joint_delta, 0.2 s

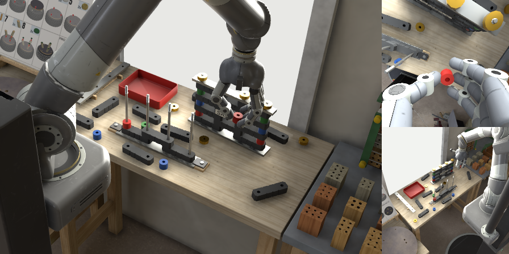R joints 46 30 32 108 -36 55 49, 544 -185 1037, 1 -1 -100, 40 -92 1, 20, tips 0 -19 175, 30 15 176, 0 24 179, -30 15 176. Torso joints 847. Base. Camera -554 -716 1975, 66 40 -63, 56 -83 6

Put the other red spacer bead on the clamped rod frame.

R457426488547559518695485t500506498i500500500m500489497r500501500 B500500500
